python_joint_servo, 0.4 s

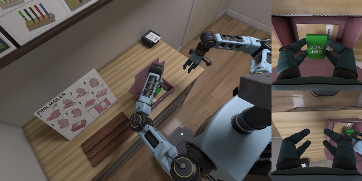R joints 43 76 -38 128 89 -91 -43, 390 -265 1001, 8 17 -98, -1 99 17, 34, tips 19 -25 130, 19 25 131, -19 26 131, -19 -25 131. L joints 63 2 -71 73 59 -97 -26, 474 -46 893, 0 0 -100, 2 100 0, 42, tips 18 29 130, 19 -30 131, -19 -30 131, -19 29 130. Torso joints 717. Base. Camera 177 306 1774, 38 -25 -89, -67 -74 -8
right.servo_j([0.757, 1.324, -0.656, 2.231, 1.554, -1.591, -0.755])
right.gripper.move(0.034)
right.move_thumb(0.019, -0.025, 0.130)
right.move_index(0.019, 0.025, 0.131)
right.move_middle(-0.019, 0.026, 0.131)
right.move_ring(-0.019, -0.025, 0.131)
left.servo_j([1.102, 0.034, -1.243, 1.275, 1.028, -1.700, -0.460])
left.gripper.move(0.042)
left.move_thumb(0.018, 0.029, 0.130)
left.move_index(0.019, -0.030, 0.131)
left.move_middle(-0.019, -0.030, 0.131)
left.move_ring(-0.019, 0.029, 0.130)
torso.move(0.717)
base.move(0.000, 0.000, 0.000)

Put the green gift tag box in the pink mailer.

right.gripper.move(0.035)
right.move_thumb(0.019, -0.025, 0.131)
right.move_index(0.019, 0.026, 0.131)
left.servo_j([1.082, 0.035, -1.257, 1.253, 1.013, -1.666, -0.480])
left.gripper.move(0.028)
left.move_thumb(0.018, 0.005, 0.122)
left.move_index(0.019, 0.007, 0.115)
left.move_middle(-0.019, 0.007, 0.115)
left.move_ring(-0.019, -0.007, 0.115)
